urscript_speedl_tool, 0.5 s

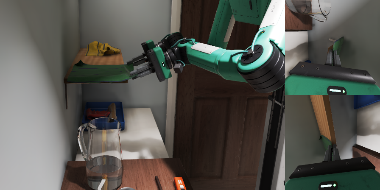R -44 258 1266, -91 41 -9, 41 91 4, 5. L -23 256 1067, -91 40 -9, -40 -92 -4, 4. Base. Camera 618, 1 30 96, 100 -2 0

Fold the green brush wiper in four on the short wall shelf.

speedl(in_tool([0.000, -0.007, -0.008, -0.04, 0.00, 0.00]), a=5) # right
rq_move(247) # right
speedl(in_tool([-0.001, 0.007, -0.007, 0.04, 0.00, 0.00]), a=5) # left
rq_move(247) # left
set_base([0.000, 0.000, 0.000])
